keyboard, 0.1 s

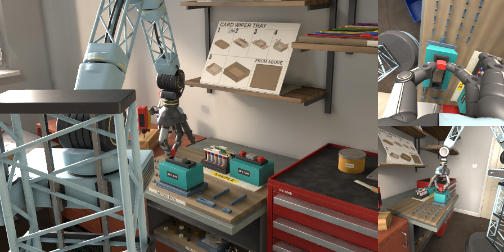R -93 605 1609, -4 100 6, 56 -2 83, 18, tips 0 -21 175, 30 95 176, 0 20 178, -30 107 171. Base. Camera 1633, -1 31 95, 100 4 0

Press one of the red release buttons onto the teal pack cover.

> f1 i1 j1 x15
